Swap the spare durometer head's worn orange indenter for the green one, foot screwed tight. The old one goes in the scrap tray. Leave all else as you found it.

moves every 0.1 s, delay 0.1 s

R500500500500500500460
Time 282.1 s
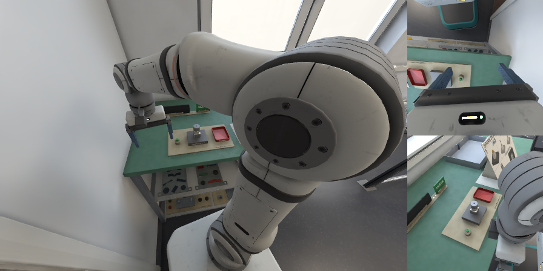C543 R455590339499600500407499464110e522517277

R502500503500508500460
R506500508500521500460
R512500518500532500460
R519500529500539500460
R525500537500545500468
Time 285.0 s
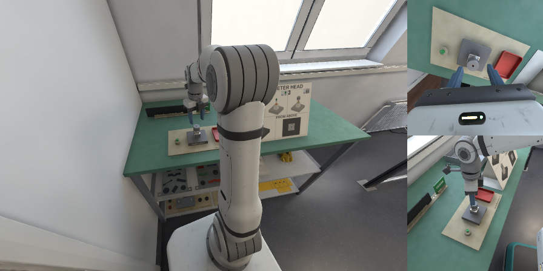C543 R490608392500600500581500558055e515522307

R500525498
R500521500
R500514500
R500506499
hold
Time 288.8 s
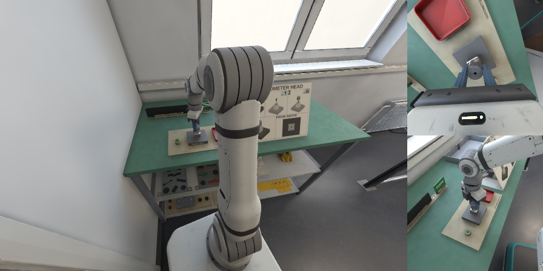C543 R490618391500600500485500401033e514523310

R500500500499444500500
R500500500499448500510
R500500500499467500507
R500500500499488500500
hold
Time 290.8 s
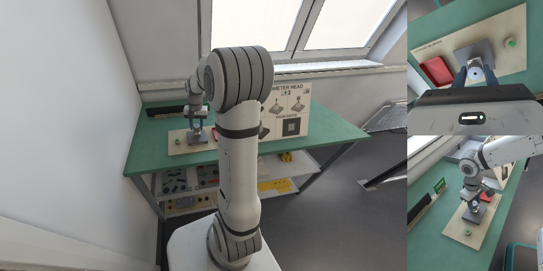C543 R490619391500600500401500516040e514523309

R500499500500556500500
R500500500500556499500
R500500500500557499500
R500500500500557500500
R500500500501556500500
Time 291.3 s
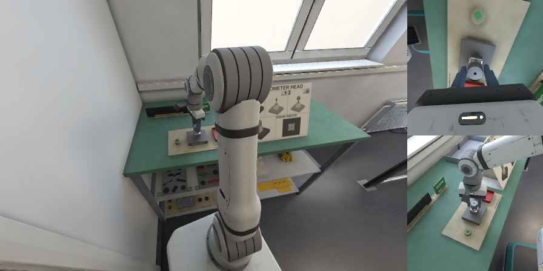C543 R490618391500600499474501597040e514523310

R500500500501556500500
R500499499500556500500
R500500500500555500500
R500500500500549499500
R500500500500541499500
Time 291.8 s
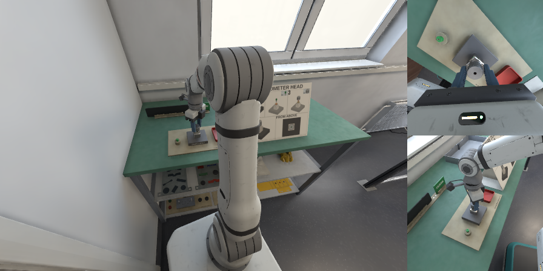C543 R490618391500600500561500579040e514523310

R500499500501524500500
hold
R500500499500501500500
R500500500500500500460
R500500500
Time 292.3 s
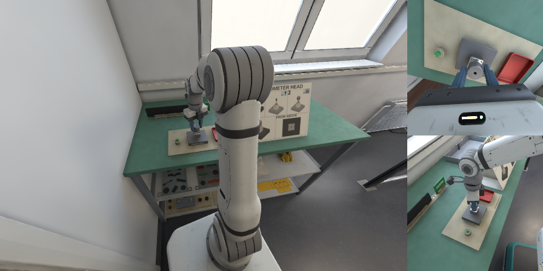C543 R490618391500600500582500558040e514523309

hold
hold
hold
hold
R500500500499478500500
R500500500499455500500
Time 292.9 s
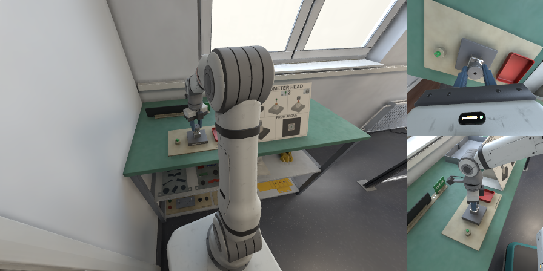C543 R490618391500600500580500561034e514523309

R500500500499445500500
R500500500499444500500
R500500500499444500500
R500500500499444500500
R500500500499444500500
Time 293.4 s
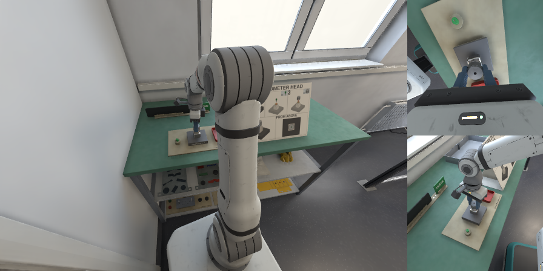C543 R490618391500600501491499600034e514523309

R500500500499444500500
R500500499499444500500
R500500499499443500500
R500500499499443500500
R500500499499444500500
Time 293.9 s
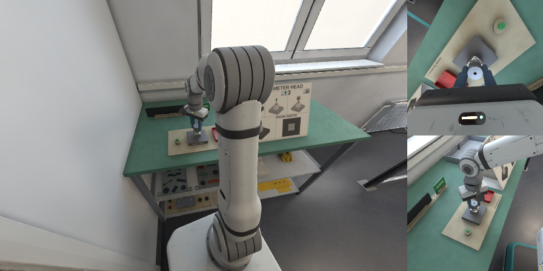C543 R490618391500600501409499542034e514523309

R500500499499444499500
R500500499499444499500
R500500500499444499500
R500500500499444499500
R500500500499444500500
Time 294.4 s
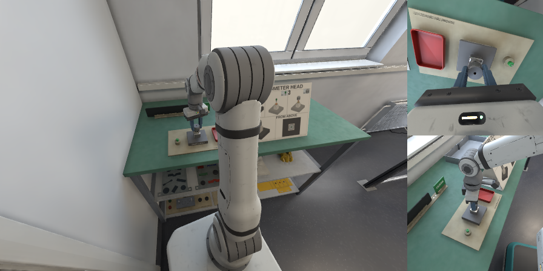C543 R490618391500600500424500435034e514523309

R500500500500443500500
R500500500500443500500
R500500500499444500500
R500500500499444500500
R500500500499444500500
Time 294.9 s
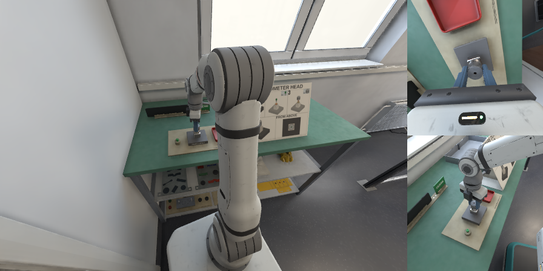C543 R490618391500600501518501402034e514523309

R500500500499445500500
R500500500499449500510
R500500500499467500507
hold
hold
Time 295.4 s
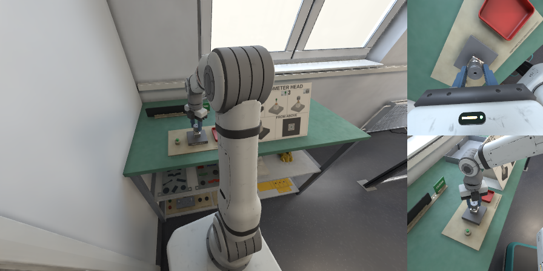C543 R490618391500600500577501437042e514523309

R500500499500503500500
R500500499500517500500
R500500500500532500500
R500500500500545500500
R500499500500553500500
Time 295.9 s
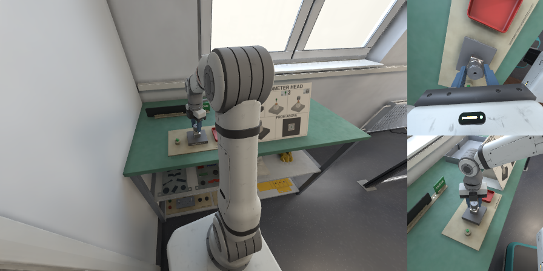C543 R490618391500600500553500415041e514523309

R500499500500556499500
R500500500500556499500
R500500500500556500500
R501500500501556500500
R501500500500556500500
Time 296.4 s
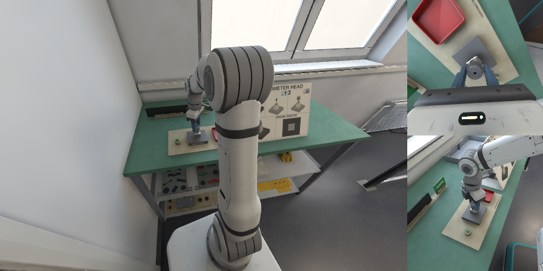C543 R490618391500600500446500416041e514523309

R500500500500556500500
R500500500500556499500
R500500499500556499500
R500500500500556500500
R500499500501556500500
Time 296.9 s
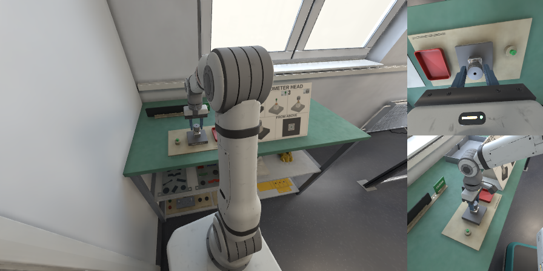C543 R490618391500600500400500504041e514523310

R500499500501556500500
R500500500500556500500
R500500500500557500500
R500500500500557500500
R500499499500556500500
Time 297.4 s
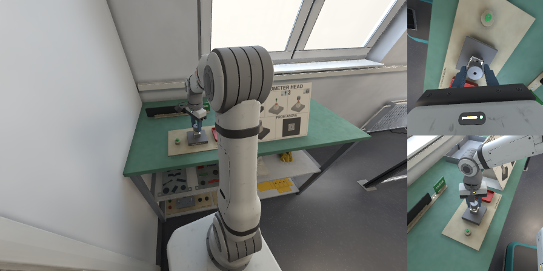C543 R490618391500600500445500584041e514523310

R500500500500556499500
R500500500501556499500
R500500500501555500500
R500499500501549500500
R500500500500541500500
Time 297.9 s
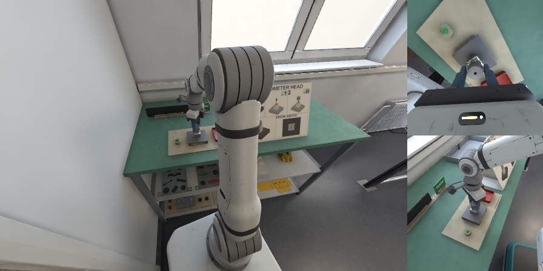C543 R490618391500600500550500587041e514523309

R499500500500524500500
hold
R500500500500501500500
R500500500500500500460
hold
hold
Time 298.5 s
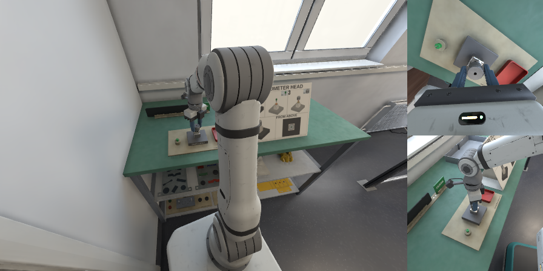C543 R490618391500600500567500574040e514523310

hold
hold
hold
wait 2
R500500499500478500500
R500500499500455500500
